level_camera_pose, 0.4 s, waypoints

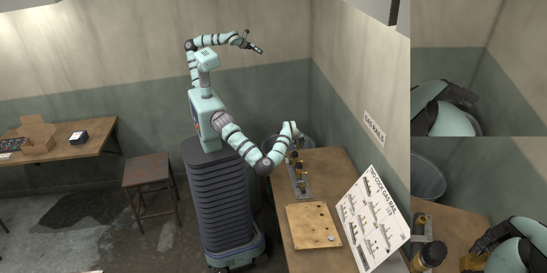R 362 1111 1538, 0 100 -1, 73 1 68, 19, tips 12 22 104, 17 54 105, 3 54 105. L 245 690 2018, 76 53 -37, -20 -36 -91, 81, tips 13 10 103, 18 -89 104, 3 -89 105. Base. Camera 1287, -8 53 85, 99 16 0
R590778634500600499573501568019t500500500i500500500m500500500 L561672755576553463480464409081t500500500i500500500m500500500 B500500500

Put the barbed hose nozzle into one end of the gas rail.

R589786657500600499550500587004t502522493i499486495m501493497
